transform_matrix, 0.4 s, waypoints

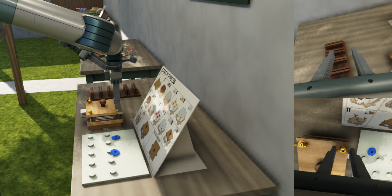R 550 4 109, 0 0 -100, -4 -100 0, 39. L 540 357 184, 76 -7 -64, -9 -100 -1, 50. Base. Camera 451 -1146 596, 19 91 -37, 98 -21 -2
right matrix: 0.999 -0.039 0.004 0.550 -0.039 -0.999 -0.001 0.004 0.004 0.001 -1.000 0.109; gripper: 0.039
left matrix: 0.638 -0.094 0.764 0.540 -0.066 -0.996 -0.067 0.357 0.767 -0.008 -0.641 0.184; gripper: 0.050
base: 0.000 0.000 0.000

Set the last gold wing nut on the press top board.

right matrix: 0.991 -0.133 0.003 0.549 -0.133 -0.991 -0.001 0.004 0.003 0.001 -1.000 0.102; gripper: 0.032
left matrix: 0.642 -0.095 0.761 0.540 -0.063 -0.995 -0.071 0.356 0.764 -0.002 -0.645 0.184
